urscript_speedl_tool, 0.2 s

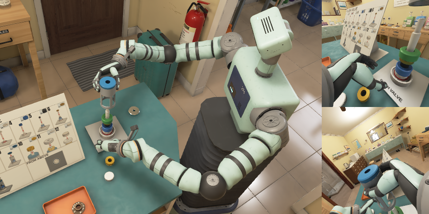R -77 794 737, 20 26 -94, -98 0 -21, 52, tips 13 8 104, 18 72 105, 3 73 105. L -65 1024 649, -12 75 65, 98 -2 20, 50, tips 13 -8 105, 18 -71 105, 3 -71 105. Base. Camera 1105, 11 76 64, 99 -15 0

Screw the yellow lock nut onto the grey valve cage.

speedl(in_tool([-0.028, 0.006, 0.011, 0.00, 0.00, 0.00]), a=5) # right
rq_move(136) # right
set_thumb([0.000, 0.000, 0.000]) # right
set_index([0.000, 0.000, 0.000]) # right
set_middle([0.000, 0.000, 0.000]) # right
speedl(in_tool([-0.049, 0.001, -0.012, 0.07, -0.69, -0.12]), a=5) # left
rq_move(96) # left
set_thumb([-0.004, 0.046, 0.000]) # left
set_index([0.000, -0.029, 0.000]) # left
set_middle([0.000, -0.017, 0.000]) # left
set_base([0.000, 0.000, 0.00])
